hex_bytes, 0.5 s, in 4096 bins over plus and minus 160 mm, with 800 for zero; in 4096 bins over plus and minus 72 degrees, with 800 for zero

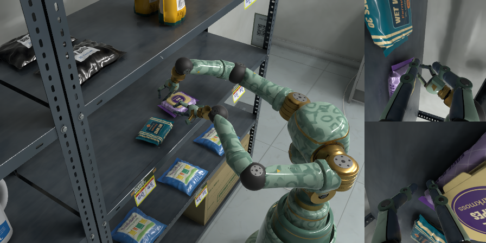R -74 919 1239, -47 88 2, 88 47 -5, 10, tips 0 -15 96, 0 7 103. L -22 869 1100, -85 25 47, -22 -97 11, 15, tips 0 14 96, 0 -12 104. Camera 953, 0 64 77, 100 0 0

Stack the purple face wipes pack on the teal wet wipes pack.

75C89B7AC800800800D44800800800800800800800800800800800800D1F800800800800800800
